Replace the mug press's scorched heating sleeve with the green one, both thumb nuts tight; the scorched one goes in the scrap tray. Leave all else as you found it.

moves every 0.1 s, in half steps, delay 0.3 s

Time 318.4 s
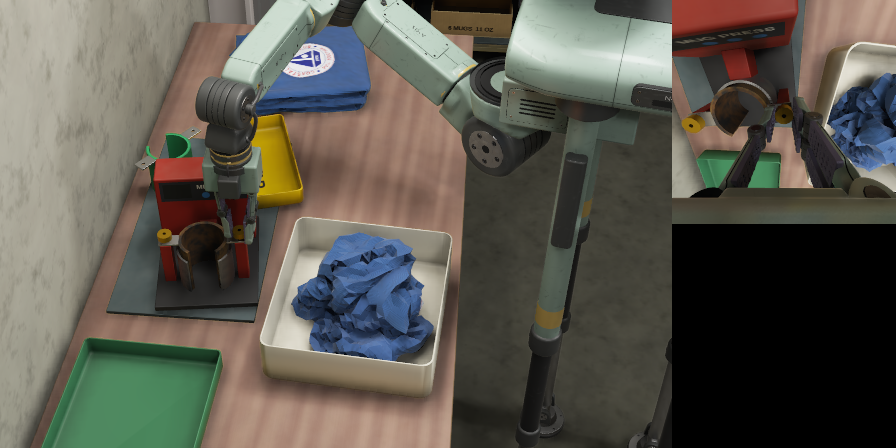C544 R451811576500600500600500504021e494753656

R500500500500378500500
R500500500500378500500
R500500500500378500500e484542497
R500500500500380500500e492522498
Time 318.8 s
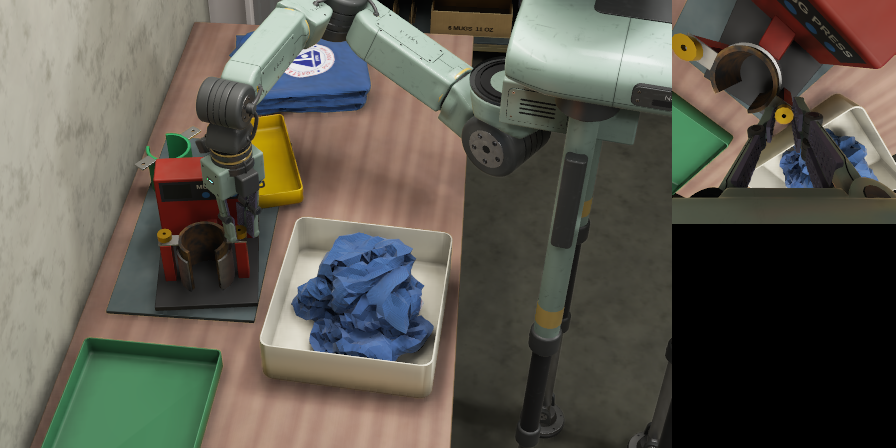C544 R451811576500600500551500586021e490762657

R500500500500378500500e498504498
R500500500500380500500
R500500500500380500500e502494500
R500500500500378500500
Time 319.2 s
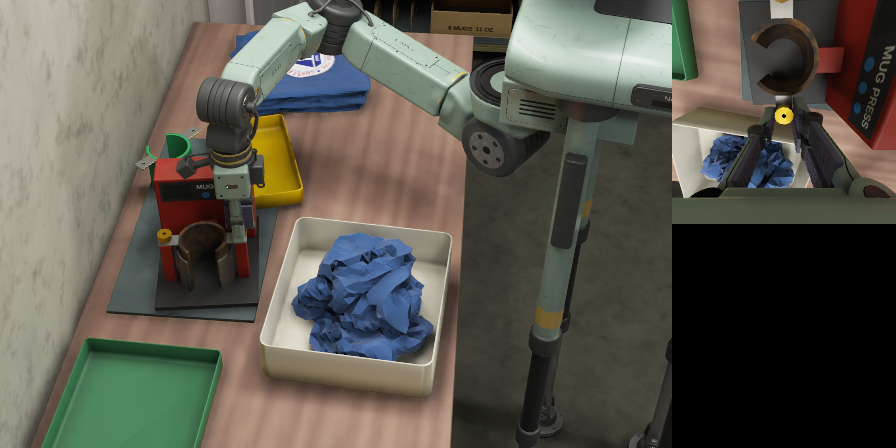C544 R451811576500600500475500597021e489767657

R500500500500378500500e502492500
R500500500500380500500e502494500
R500500500500378500500
R500500500500380500500e500500500
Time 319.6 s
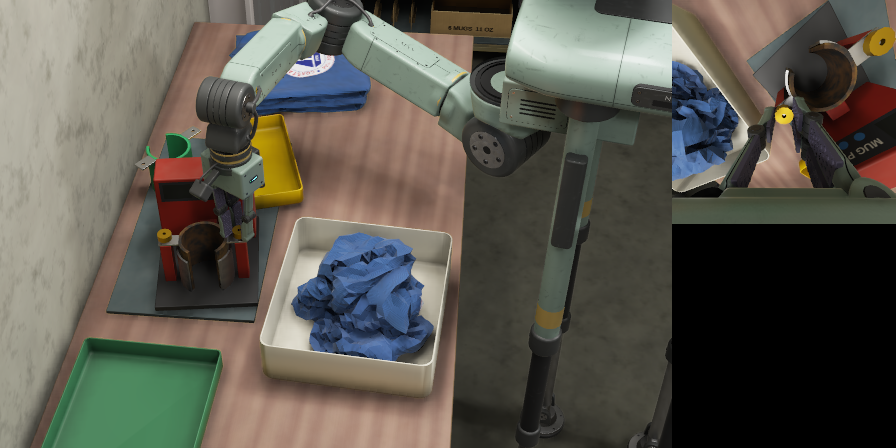C544 R451811576500600500405500532021e489767657

R500500500500378500500
R500500500500378500500e502498502
R500500500500380500500e502496502
R500500500500378500500e500500500
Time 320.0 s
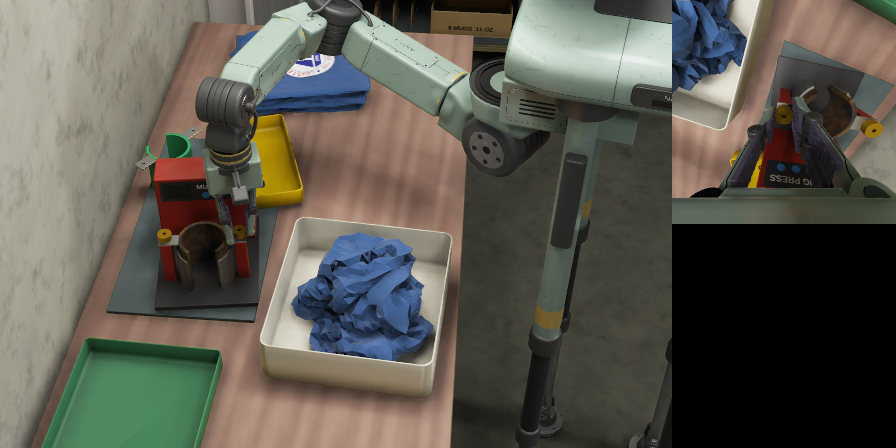C544 R451811576500600500410500455021e488768657

R500500500500380500500e502496502
R500500500500380500500
R500500500500378500500e502498502
R500500500500378500500e502496502
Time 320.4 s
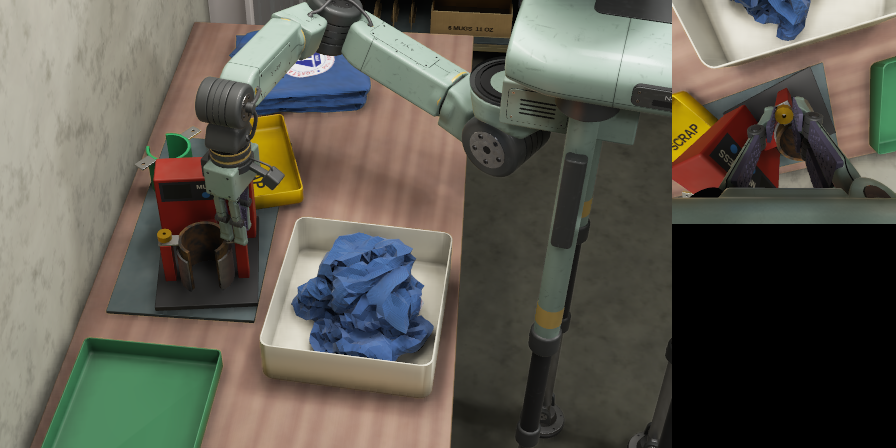C544 R451811576500600500478500402021e488767657

R500500500500382500500
R500500500500386500500
R500500500500428500500
hold
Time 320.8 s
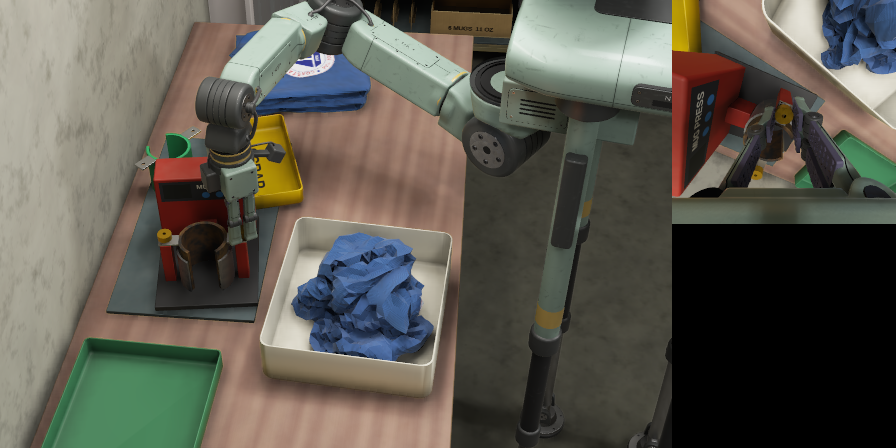C544 R451811576500600500562500422021e488768657

R500500500500496500500
hold
R500500500500500500510
hold
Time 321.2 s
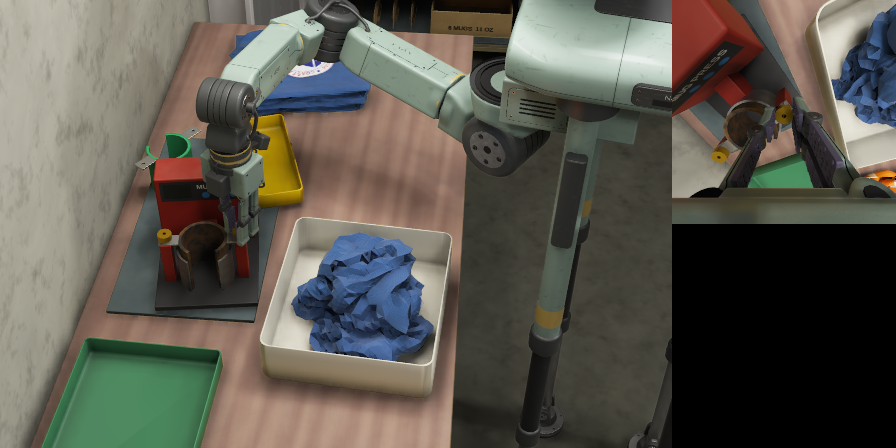C544 R451811576500600500584500445021e487771657

hold
hold
R500500500500508500500
R500500500500550500500
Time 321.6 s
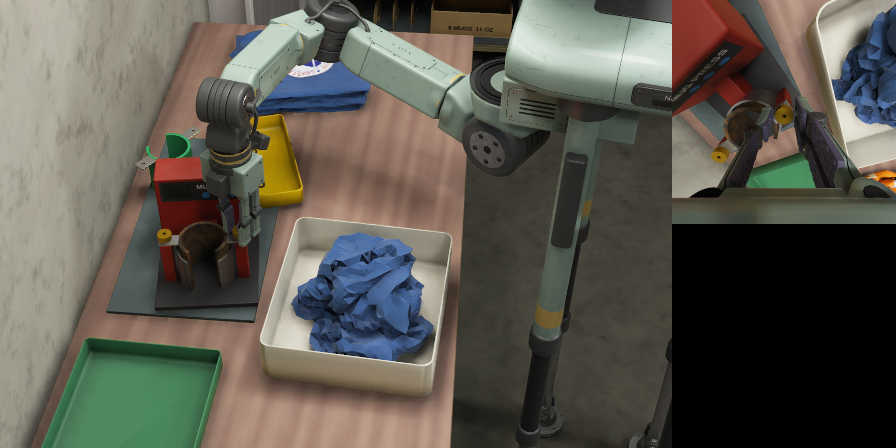C544 R451811576500600500584500445031e487771657

R500500500500594500500
R500500500500614500500
R500500502500620500500
R500500502498622500500e518458503
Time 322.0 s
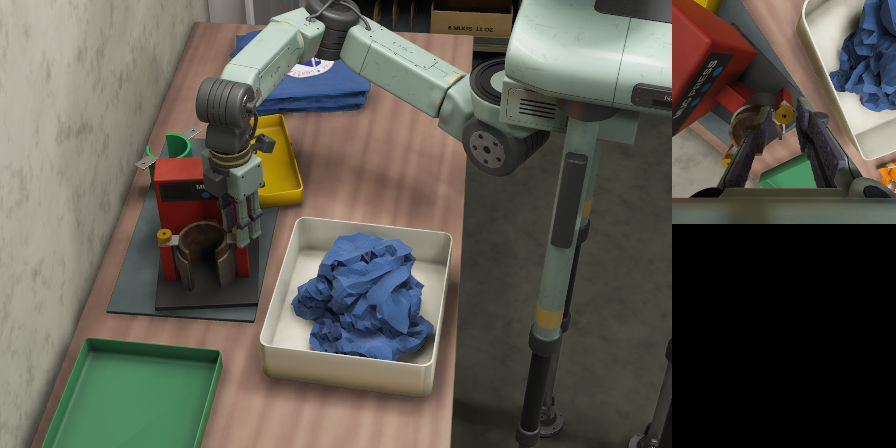C544 R451811576500600500559500420031e488768657

R500500500498620500500
R500500500500620500500
R500500500500622500500e504490500
R502500500500620500500e502500502
